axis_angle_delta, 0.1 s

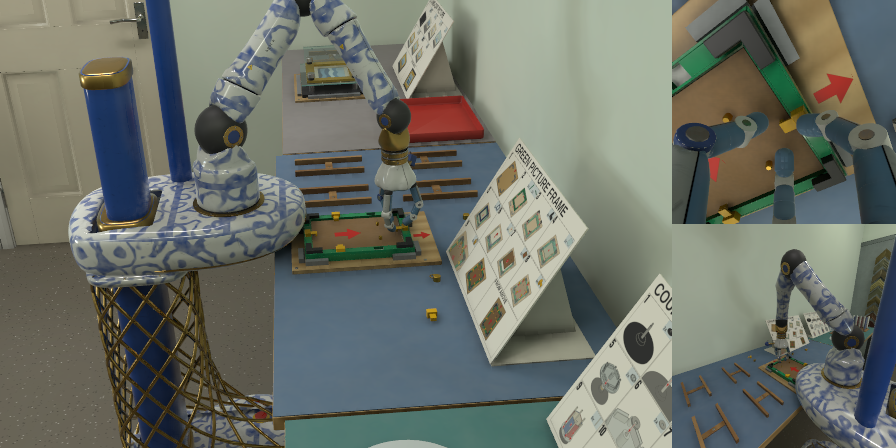R 435 -15 51, 2 0 -100, 48 -88 1, 30, tips 0 -24 147, 19 10 144, -21 12 147. Base. Camera 217 -1694 901, 4 89 -45, 100 -7 -4

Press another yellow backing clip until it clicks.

position: -0.2 0.0 -1.2; rotation: 0.01 0.99 0.11 0.7; gripper: 3.3; thumb: 0.0 0.0 0.0; index: 0.3 0.3 0.2; middle: 0.0 0.0 0.0
